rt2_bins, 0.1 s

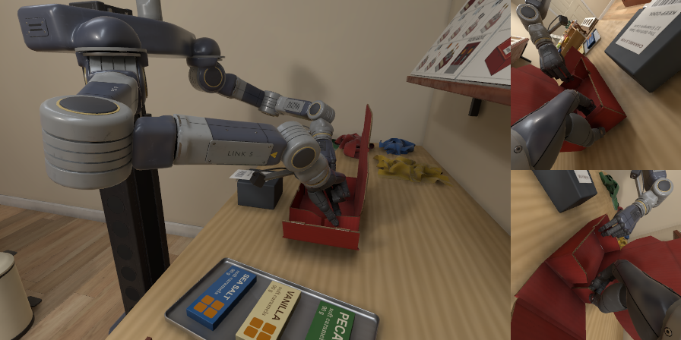R 534 -133 60, 44 1 -90, -1 100 0, 0, tips 14 40 124, 23 52 126, 6 53 124, -10 43 56, -22 42 51. L 487 95 39, 18 -5 -98, 4 100 -4, 6, tips 15 -32 125, 23 -53 123, 6 -53 123, -11 -44 56, -22 -42 51. Base. Camera 525 -714 378, -27 90 -34, 96 28 -1

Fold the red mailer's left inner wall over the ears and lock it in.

0 128 128 128 128 128 128 255 128 128 128 128 128 128 128 128 128 128 128 128 128 128 128 128 129 129 115 129 129 255 128 128 128 128 128 128 128 128 128 128 128 128 128 128 128 128 128 128
